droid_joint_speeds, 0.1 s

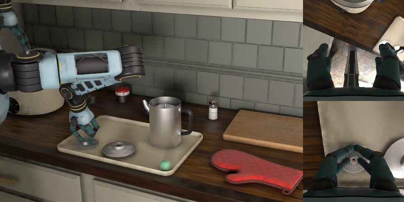R joints 92 73 -123 126 -127 64 -1, 405 -307 27, 26 -12 -96, -41 -91 0, 0, tips 19 -5 131, 19 8 131, -19 18 131, -19 -17 131. L joints 114 0 -95 55 -68 100 -34, 514 -23 335, 0 0 -100, 0 -100 0, 112, tips 19 66 131, 19 -66 131, -19 -66 131, -19 66 131. Torso joints 813. Camera -1110 -629 773, 93 5 -37, 4 -100 -3

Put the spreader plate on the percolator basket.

[0.19, 0.23, 0.11, 0.19, 0.20, 0.21, -0.21, 1.00, 0.000, 0.000, 0.000, 0.000, 0.000, 0.000, 0.000, 0.000, 0.000, 0.000, 0.000, 0.000, 0.01, 0.04, 0.01, 0.07, 0.01, -0.01, 0.03, 0.00, 0.000, 0.000, 0.000, 0.000, 0.000, 0.000, 0.000, 0.000, 0.000, 0.000, 0.000, 0.000, 0.001]
